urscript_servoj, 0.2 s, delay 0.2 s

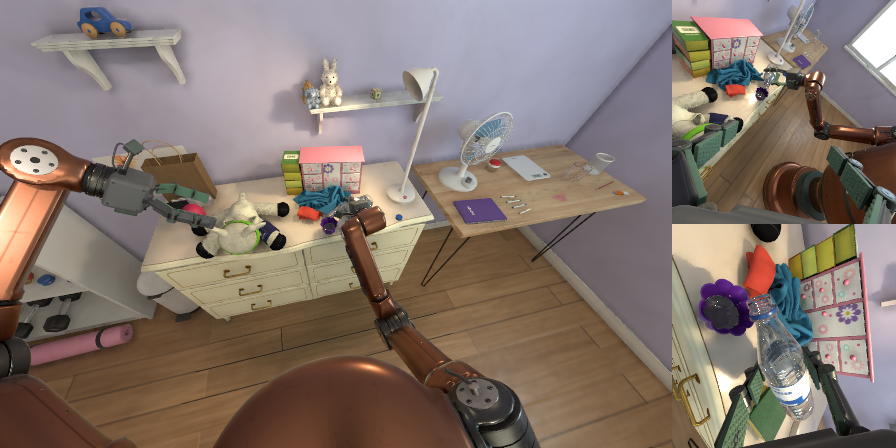R joints 41 4 -2 104 -2 -83 100, 786 -212 98, 80 4 -59, 59 6 80, 59. L joints 78 74 -39 81 -49 87 -29, 593 202 384, 7 -75 -66, -90 -33 28, 138. Torso joints 294. Camera 158 -16 789, 62 -14 -77, -22 -98 0
servoj([0.7224, 0.0754, -0.0431, 1.8159, -0.0401, -1.4496, 1.7380]) # right
rq_move(147) # right
servoj([1.3649, 1.2995, -0.6837, 1.4151, -0.8556, 1.5168, -0.5143]) # left
rq_move(0) # left
set_torso([0.294])

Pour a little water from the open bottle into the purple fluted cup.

servoj([0.8293, 0.0487, 0.1531, 1.8249, 0.1797, -1.6169, 1.8310]) # right
rq_move(162) # right
servoj([1.3625, 1.3000, -0.6835, 1.4166, -0.8555, 1.5155, -0.5151]) # left
set_torso([0.295])
